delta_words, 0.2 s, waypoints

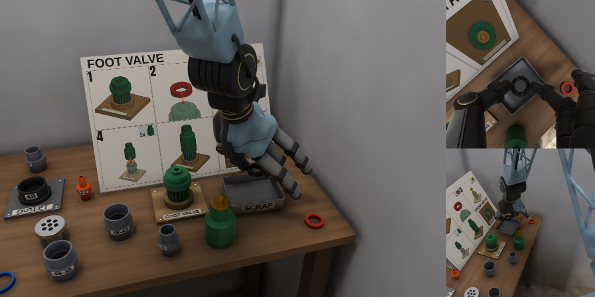R 70 463 634, 25 91 33, 86 -5 -52, 33, tips 0 -30 175, 30 99 174, 0 27 177, -30 99 174. Camera 548, 0 55 84, 100 0 0

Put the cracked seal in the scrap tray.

R left 3 down 11 cw 3 close 15t500503499i500505498m500497499r500504498
